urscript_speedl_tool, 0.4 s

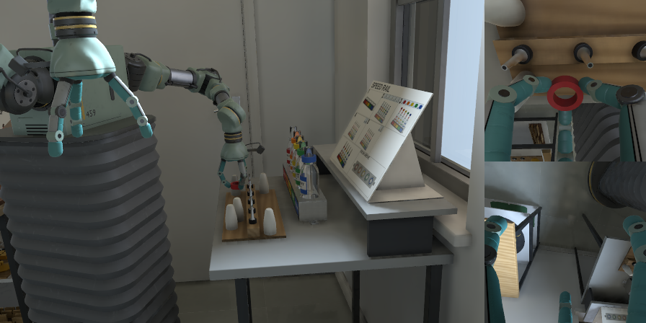R -246 116 640, 0 100 0, 34 0 94, 142, tips 0 -82 147, 71 41 147, -71 41 147. L -50 445 1333, 0 100 0, 48 0 -88, 39, tips 0 27 146, 23 -14 146, -24 -14 146. Base. Camera 516, -2 27 96, 100 7 0

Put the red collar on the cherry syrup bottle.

speedl(in_tool([0.000, 0.000, 0.000, 0.00, 0.00, 0.00]), a=5) # right
rq_move(0) # right
set_thumb([0.000, 0.000, 0.000]) # right
set_index([0.000, 0.000, 0.000]) # right
set_middle([0.000, 0.000, 0.000]) # right
speedl(in_tool([0.159, -0.034, -0.179, 0.00, 0.00, 0.00]), a=5) # left
rq_move(212) # left
set_thumb([0.000, 0.000, 0.000]) # left
set_index([0.000, 0.000, 0.000]) # left
set_middle([0.000, 0.000, 0.000]) # left
set_base([0.000, 0.000, 0.000])
